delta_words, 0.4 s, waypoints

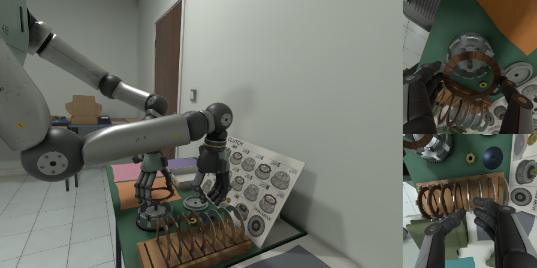R 41 290 543, -3 100 3, 90 1 43, 14, tips 0 -16 145, 23 15 146, 0 15 147, -23 15 147. L -130 349 660, 13 99 -7, 51 -1 86, 105, tips 0 65 146, 23 -59 146, 0 -57 147, -23 -60 147. Base. Camera 458, 1 19 98, 100 -7 0

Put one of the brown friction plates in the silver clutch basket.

R right 3 down 12 near 5 tipnear 2 ccw 2 tipright 1 close 1t500500499i500500500m500500500r500500500 L left 6 down 11 near 1 tipaway 3 cw 1 tipleft 5 close 15t500495501i500504501m500502500r500504500 B500500500
